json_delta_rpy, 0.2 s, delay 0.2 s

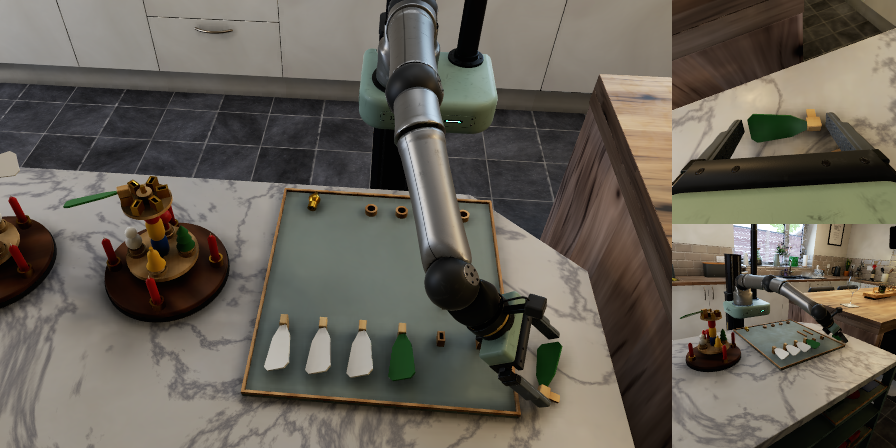R 794 224 886, 13 74 -66, 96 -25 -9, 110. Base. Camera 1304 -61 1699, -69 -6 -72, -9 100 0

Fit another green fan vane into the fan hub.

{}
